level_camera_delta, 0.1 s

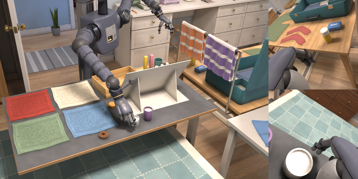R 1 963 1218, 15 98 9, 48 1 -88, 86, tips 15 -4 124, 24 97 125, 6 97 126, -10 40 66, -22 39 60. L 271 817 2157, -1 98 -18, -94 5 34, 78, tips 15 0 124, 24 -93 126, 6 -93 125, -10 -40 66, -21 -39 59. Base. Camera 1004, 2 53 85, 100 -3 0

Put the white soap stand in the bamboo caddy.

R512500507500500500501t500501500i500500500m500500500r500500499l500500500 L500500500500500500501t500500500i500500500m500500500r500500500l500500500
